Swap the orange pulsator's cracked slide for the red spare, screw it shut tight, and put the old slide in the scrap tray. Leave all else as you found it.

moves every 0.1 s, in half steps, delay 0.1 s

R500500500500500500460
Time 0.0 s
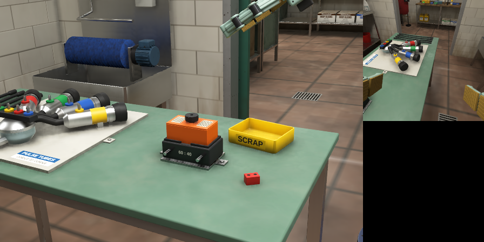C521 R528543537421557524535508593176e625382529

R495502489498502501460
R486506473495502502460
R478512455485514507500
R470514443473530512460
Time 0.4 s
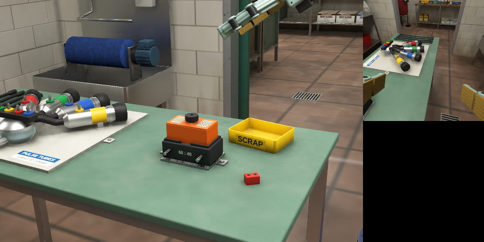C521 R527544534421556524537512592161e625383527

R471514441461544515460
R475512450456550520460
R482510460456552520465
R484508463456552520500
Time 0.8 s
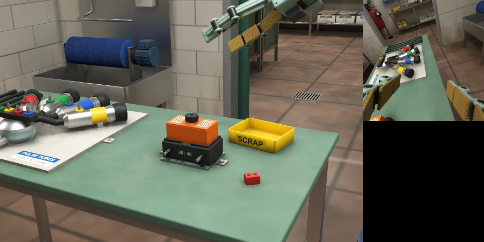C521 R520547521425556536564545562096e621390512

R484506470457554521500
R484506470457554521500
R484510470457552521500
R487508471458552523500
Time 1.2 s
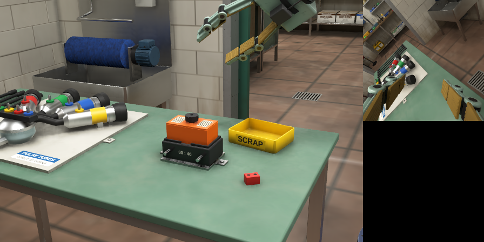C521 R518549515433558546571567520090e619393506

R486508469458552523500
R485508472458554523500
R486506473459554521500
R485508472459554521500
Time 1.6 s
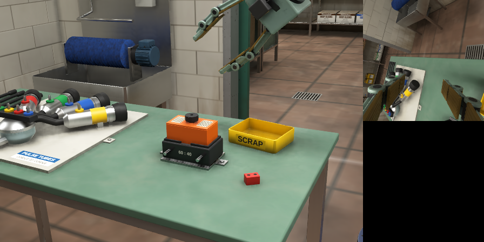C521 R515550509443563552556577469090e617398501

R488508473459554521500
R485510472459554521500
R485508472461556520500
R486506473461556520500
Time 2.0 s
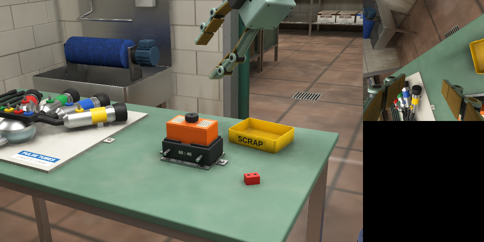C521 R511552502457573554517565426090e612402500

R486508473460556518500
R487508475462558517500
R486510473461558515500
R488510473462560513500
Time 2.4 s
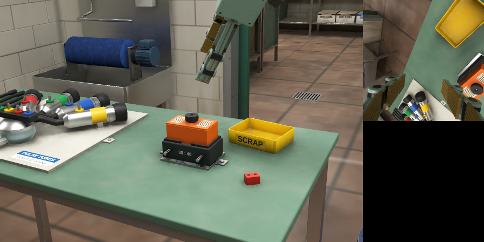C521 R509554496468581549479544413090e609404501

R487508475462560513500
R486510473464560512500
R486508473465562509500
R486508473463562505500
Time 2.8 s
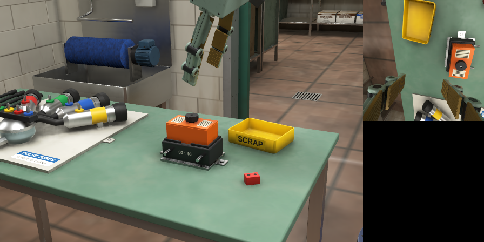C521 R506555490480590538436518425090e605406504

R486512473465562505500
R485510472464564503500
R483512466465564500500
R480514465466564498500
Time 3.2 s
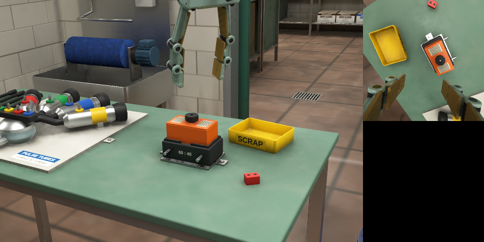C521 R503558483492597521408501462090e599409509

R479520457470558496500
R476524451474548496500
R479524459479532498500
R486524473488514499500
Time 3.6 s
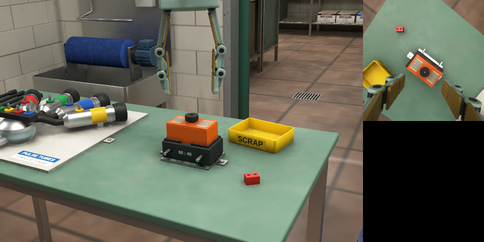C521 R499562474500600504400500502090e592415512

R494516487494504501500
R498508495
hold
hold
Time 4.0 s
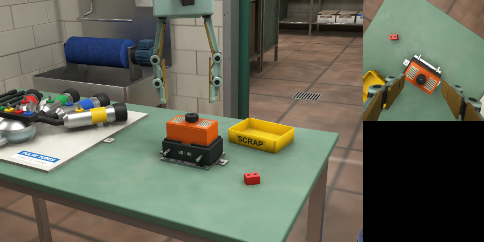C521 R497564471500600500400500506090e589418511

R500504500500500500460
R503510501500508500460
R505516502500520500460
R507520501500538500500
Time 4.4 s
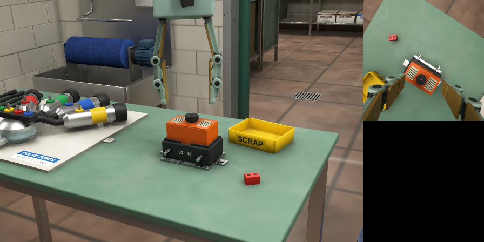C521 R497566471500600500401500511086e589418511

R505522502500552500465
R504524500500562500500
R503522501500564500500
R500520500500558500500
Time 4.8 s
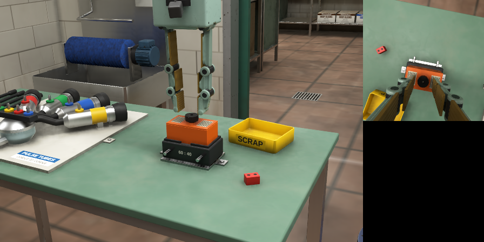C521 R499571471500600500413500549045e588420511

R501520502500548500500
R501518502500532500500
R500516500500518500500
R500510500500508500500
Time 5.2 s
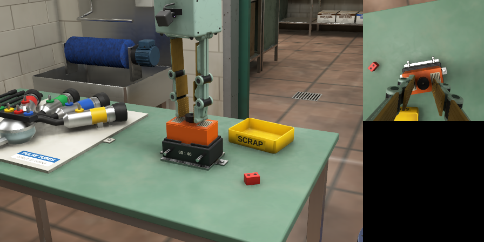C521 R499574472500600500432500574045e587422510

hold
hold
hold
R500500500500500500460
R500500500500500500460
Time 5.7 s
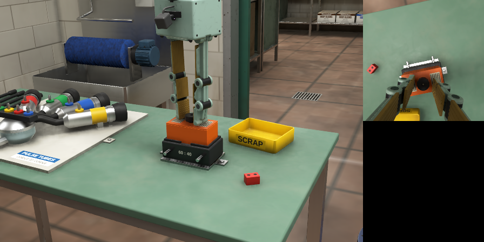C521 R499575472500600500434500575045e586422510

R499500498500500500460
R499500498500500500464
hold
hold
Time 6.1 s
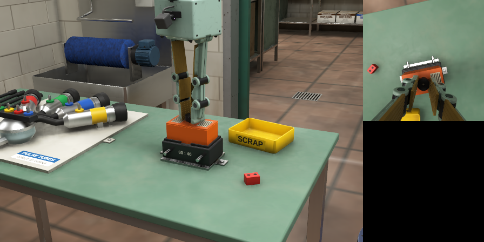C521 R499575472501600500434500575026e586422510

R500500500500494500500
R500500500500466500500
R500500500500434500500
R500500500498420501500
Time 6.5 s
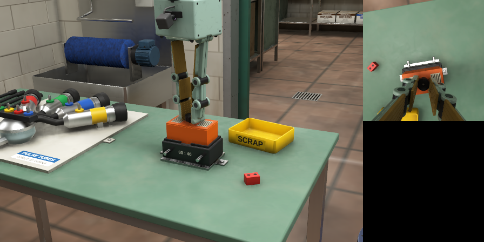C521 R499575472501600500427500568026e586422510

R500500500498420501500
R498500501500420500500
R498500501501420502500
R498500501501420502500
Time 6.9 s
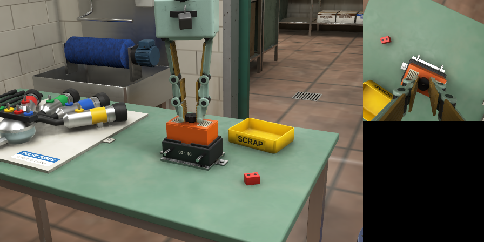C521 R499575472501600500401501514026e586422510

R500500500500420500500
R500500500500420500500
R498500501500420500500
R498500501500420500500
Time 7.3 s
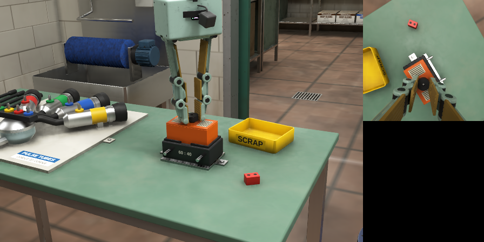C521 R499575472501600500411501455026e586422510

R498500501498420501500
R498500501498420501500
R498500501500420500500
R498500501498420501500
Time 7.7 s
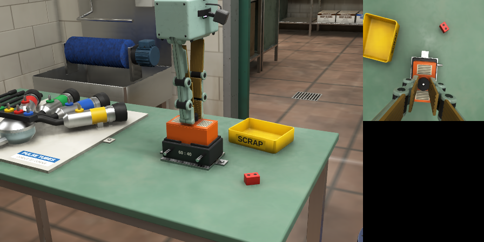C521 R499575472501600500452501412026e586422510

R498500501498420501500
R498500501498420501500
R498500501498420501500
R498500501500420500500
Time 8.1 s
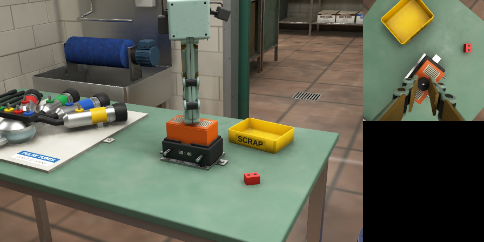C521 R499575472500600500518500402026e587422510

R498498501500420500500
R498498501500420500500
R498498501500418500500
R498498501500418500500
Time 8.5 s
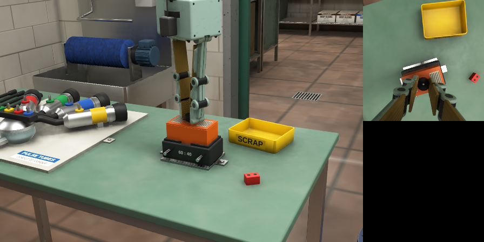C521 R499575472500600501565500424026e587422510

R498498501500420500500
R498498501500420500500
R498498501500420500500
R498498501500420500500
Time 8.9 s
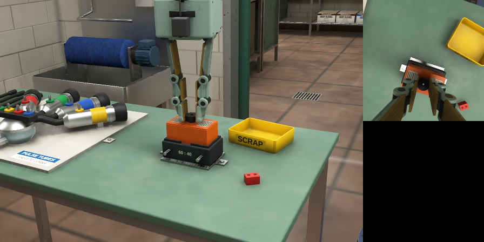C521 R499575472500600500597500476026e587422510

R498498501500420500500
R498498501500420500500
R498498501500420500500
R500498500500420500500
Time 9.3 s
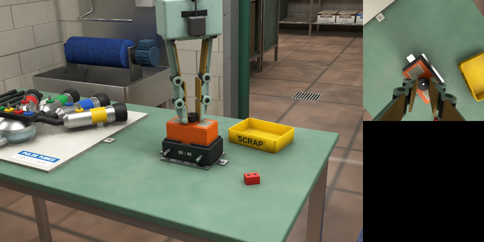C521 R499575472500600500593500536026e587422510

R500498500500420500500
R500498500500420500500
R498498501500420500500
R498498501500420500500
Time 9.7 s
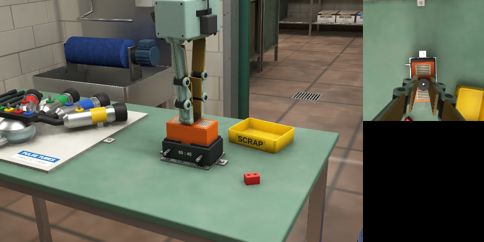C521 R499575472500600500556500583026e587422510

R500498500500420500500
R500498500500420500500
R500498500500430500511
R498498501500460500500
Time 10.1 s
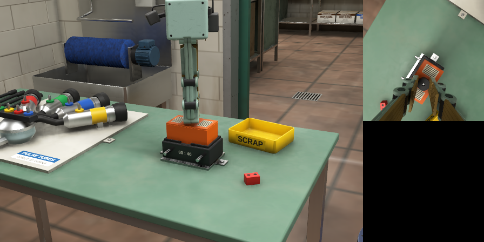C521 R499575472500600500493500600026e587422510

hold
hold
hold
R502500499500500500500
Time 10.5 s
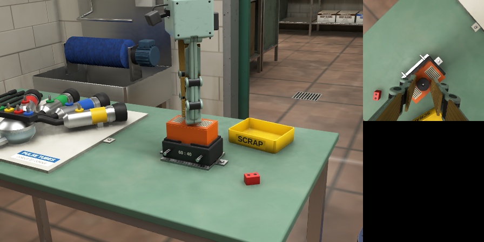C521 R498575472500600500482500598037e587422510

hold
hold
hold
R500502500500534500500
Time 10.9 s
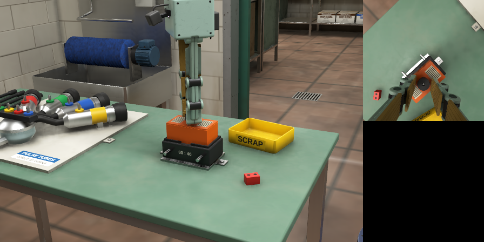C521 R499575472500600500482500598037e587422510

R500500500500568500500
R500500500500580500500
R500500500500580500500
R500500500500580500500
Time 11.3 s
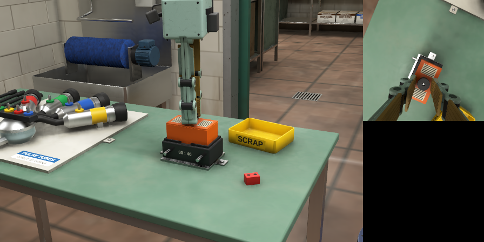C521 R499575472500600500536500593037e587422510

R500500500500578500500
R500500500500578500500
R500500500500580500500
R500500500500580500500
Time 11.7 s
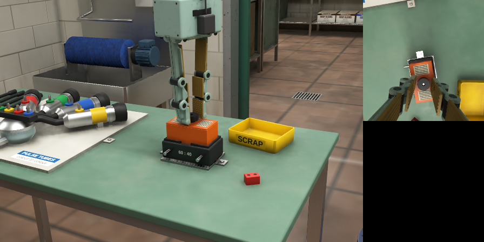C521 R499575472500600500578500563037e587422510

R500500500500580500500
R500500500500580500500
R500500500500578500500
R500500500500578500500
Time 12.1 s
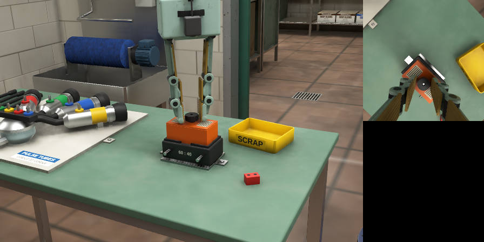C521 R499575472500600500600500500037e587422510

R500500500500580500500
R500500500500580500500
R500500500500580500500
R500500500500580500500
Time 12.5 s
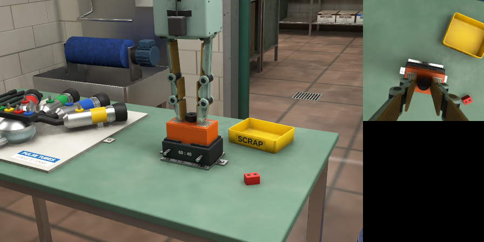C521 R499575472500600500586500450037e587422510

R500500500500582500500
R500500500500582500500
R500500500500582500500
R500500500500582500500
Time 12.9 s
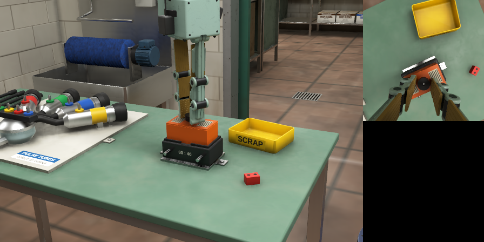C521 R499575472500600500541500409037e587422510

R500500500500582500500
R500500500500584500500
R500500500500584500500
R500500500500582500500
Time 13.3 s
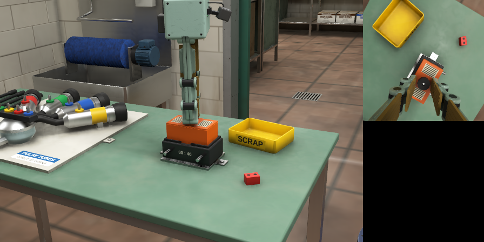C521 R499575472500600500479500402037e587422510

R500500500500582500500
R500500500500582500500
R500500500500582500500
R500502500500582500500
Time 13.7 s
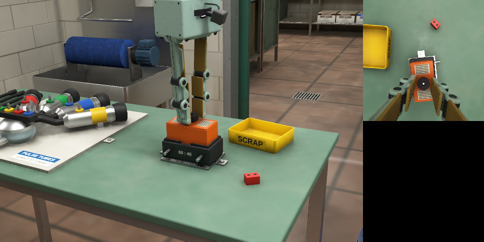C521 R499575472500600500426500432037e587422510

R500500500500582500500
R500500500500582500500
R500500500500584500500
R500500500500580500500
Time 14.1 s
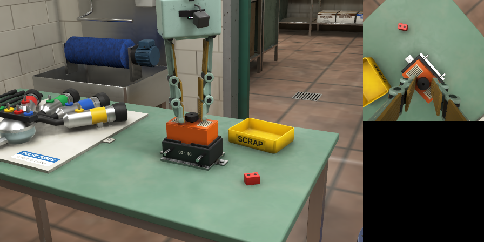C521 R499575472500600500401500488037e587422510

R500500500500550500500
R500500500500518500500
hold
R500500500500500500463
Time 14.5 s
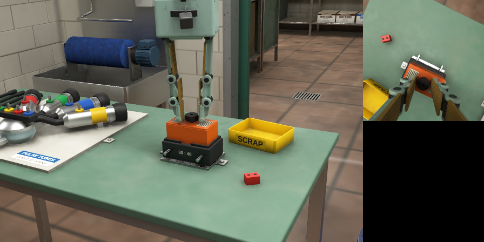C521 R499575472500600500402500520037e587422510

hold
hold
hold
hold
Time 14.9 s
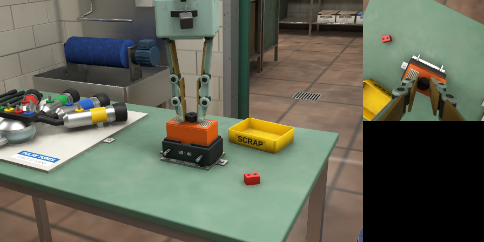C521 R499575472500600500402500520027e587422510

hold
R499500498500466500500
R499500498500432500500
R500500500500420500500
R498500501500420500500
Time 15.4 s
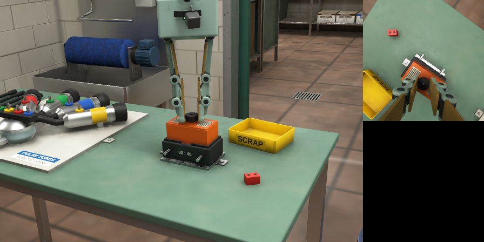C521 R499575472500600500400500495027e587422510

R498500501500420500500
R500500500500418500500
R500500500500416500500
R500500500500418500500
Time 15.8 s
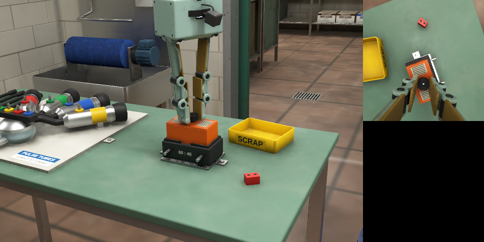C521 R499575472500600500421500439027e587422510

R500500500500418500500
R500500500500416500500
R500500500500418500500
R500500500500420500500
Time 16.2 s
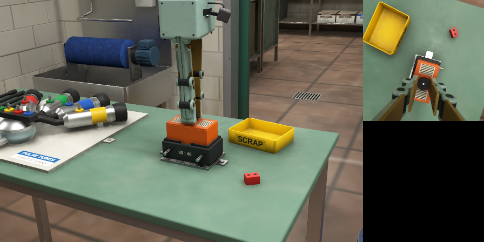C521 R499575472500600500472500404027e587422510

R500498500500420500500
R500498500500420500500
R500498500500422500500
R500498500500422500500
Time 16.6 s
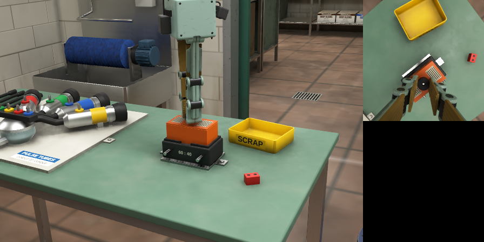C521 R499575472500600500532500405027e587422510

R500498500500420500500
R498498501500420500500
R498498501500420500500
R498498501500420500500
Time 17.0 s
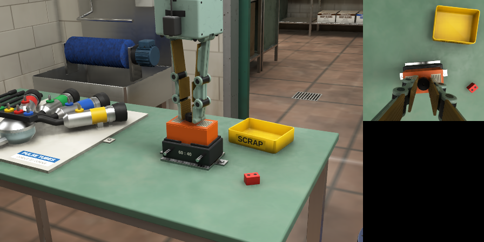C521 R499575471500600500580500440027e587422510

R500498500500420500500
R500498500500420500500
R498498501500420500500
R498498501500422500500
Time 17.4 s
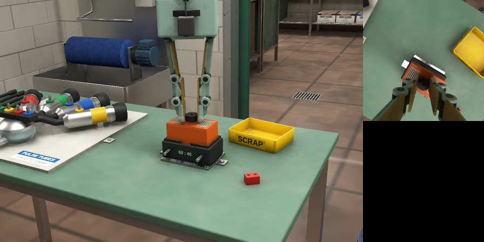C521 R499575471500600500600500496027e587421510

R498498501500422500500
R498498501502420499500
R498498501502420499500
R498498501500420500500
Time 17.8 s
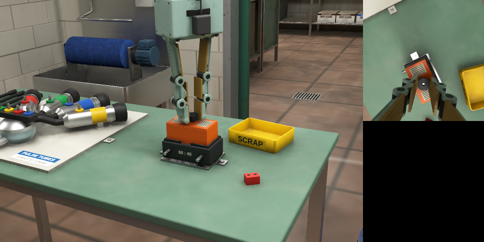C521 R499575471500600500580500560027e587422510

R498498501500420500500
R498498501500420500500
R498498501500420500500
R498498501500420500500
